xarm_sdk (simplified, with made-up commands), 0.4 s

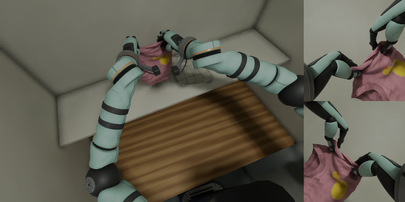R 636 115 592, 53 24 -81, 80 17 58, 2, tips 12 48 101, 16 62 105, 3 63 105. L 645 209 605, 55 -19 -81, -81 10 -58, 0, tips 14 -33 105, 18 -46 107, 6 -46 105. Base. Camera 182 242 1003, 52 -6 -85, -28 -95 -11
right.set_servo_cartesian([635.9, 114.7, 592.0, 144.7, -5.8, 106.4])
right.set_gripper_position(18)
right.move_thumb(11.8, 47.7, 101.1)
right.move_index(16.1, 61.6, 105.3)
right.move_middle(3.2, 62.5, 105.3)
left.set_servo_cartesian([644.9, 208.6, 604.7, -144.5, -5.7, -101.0])
left.set_gripper_position(0)
left.move_thumb(13.6, -33.4, 105.0)
left.move_index(18.2, -45.6, 106.5)
left.move_middle(5.6, -45.7, 104.6)
base.move(0.0, 0.0, 0.0)

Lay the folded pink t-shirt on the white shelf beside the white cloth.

right.set_servo_cartesian([618.4, 114.8, 565.6, 149.4, -6.0, 106.5])
right.set_gripper_position(0)
right.move_thumb(17.0, 71.2, 84.6)
right.move_index(16.6, 37.6, 97.0)
right.move_middle(3.7, 52.9, 101.8)
left.set_servo_cartesian([628.2, 209.1, 578.2, -149.2, -5.9, -100.9])
left.move_thumb(17.9, -68.7, 83.6)
left.move_index(15.0, -18.1, 91.9)
left.move_middle(4.5, -35.6, 99.4)
base.move(0.0, -0.1, 0.0)
